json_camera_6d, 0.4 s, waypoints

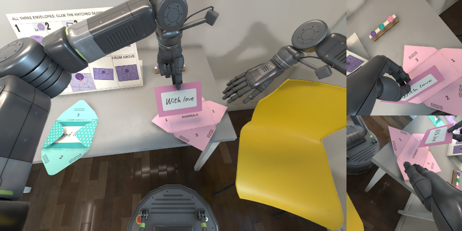R 301 -74 543, 17 50 85, -97 24 6, 30, tips 56 103 75, 27 144 97, 4 153 102, -18 145 97, -40 123 85. L 16 -100 477, 12 89 44, 9 43 -90, 0, tips 15 -41 124, 24 -52 125, 6 -52 124, -10 -43 56, -22 -42 51. Base. Head 0 49. Camera 494, 0 -53 -85
{"right": {"position": [0.301, -0.074, 0.543], "rotation": [0.175, 0.835, -0.521, -0.970, 0.238, 0.057], "gripper": 0.030, "thumb": [0.056, 0.103, 0.075], "index": [0.027, 0.144, 0.097], "middle": [0.004, 0.153, 0.102], "ring": [-0.018, 0.145, 0.097], "little": [-0.040, 0.123, 0.085]}, "left": {"position": [0.016, -0.100, 0.477], "rotation": [0.989, -0.148, 0.032, 0.093, 0.428, -0.899], "gripper": 0.000, "thumb": [0.015, -0.041, 0.124], "index": [0.024, -0.052, 0.125], "middle": [0.006, -0.052, 0.124], "ring": [-0.010, -0.043, 0.056], "little": [-0.022, -0.042, 0.051]}, "base": [0.000, 0.000, 0.000], "head": [-0.002, 0.851]}

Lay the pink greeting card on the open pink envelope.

{"right": {"position": [0.301, -0.074, 0.543], "rotation": [0.174, 0.836, -0.521, -0.970, 0.237, 0.056], "gripper": 0.030, "thumb": [0.056, 0.104, 0.075], "index": [0.027, 0.144, 0.097], "middle": [0.004, 0.153, 0.102], "ring": [-0.018, 0.145, 0.097], "little": [-0.040, 0.123, 0.085]}, "left": {"position": [0.016, -0.100, 0.476], "rotation": [0.988, -0.148, 0.031, 0.092, 0.428, -0.899], "gripper": 0.000, "thumb": [0.016, -0.052, 0.121], "index": [0.023, -0.047, 0.123], "middle": [0.006, -0.046, 0.121], "ring": [-0.010, -0.043, 0.056], "little": [-0.021, -0.041, 0.052]}, "base": [0.001, -0.045, -0.001], "head": [-0.001, 0.850]}
